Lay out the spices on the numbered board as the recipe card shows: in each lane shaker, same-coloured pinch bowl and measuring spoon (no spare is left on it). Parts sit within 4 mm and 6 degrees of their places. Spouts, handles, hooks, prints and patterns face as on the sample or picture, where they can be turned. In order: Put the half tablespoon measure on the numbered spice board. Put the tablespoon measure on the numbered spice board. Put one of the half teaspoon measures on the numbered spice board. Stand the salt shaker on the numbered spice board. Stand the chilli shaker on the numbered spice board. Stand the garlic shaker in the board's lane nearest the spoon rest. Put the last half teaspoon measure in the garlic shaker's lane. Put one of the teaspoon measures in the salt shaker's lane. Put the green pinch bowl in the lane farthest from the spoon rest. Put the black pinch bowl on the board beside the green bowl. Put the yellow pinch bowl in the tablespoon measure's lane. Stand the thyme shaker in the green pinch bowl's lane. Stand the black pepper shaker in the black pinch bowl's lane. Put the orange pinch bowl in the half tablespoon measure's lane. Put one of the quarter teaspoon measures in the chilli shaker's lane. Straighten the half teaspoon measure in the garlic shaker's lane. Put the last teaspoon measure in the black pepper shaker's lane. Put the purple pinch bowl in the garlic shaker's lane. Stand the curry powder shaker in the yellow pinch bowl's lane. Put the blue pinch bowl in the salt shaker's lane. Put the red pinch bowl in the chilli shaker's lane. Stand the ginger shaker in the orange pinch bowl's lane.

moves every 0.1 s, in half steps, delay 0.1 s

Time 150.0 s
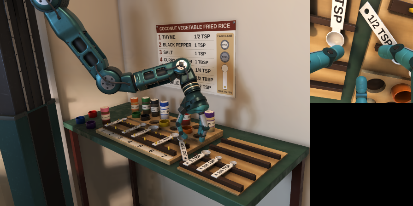C516 R527605481500600500453500588056t500463652i531518652m469518652e453553501

R513510391499468498500
R510516411498474499500
R507522432498482499500
R504526460500488500500
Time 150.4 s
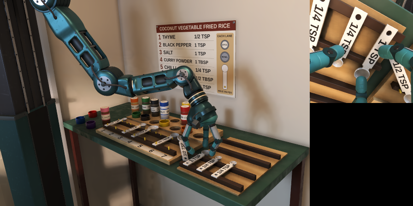C516 R529608459500600500435500576056t500463652i531518652m469518652e454552491

R501526481500494500500
R500516494
hold
R500500500
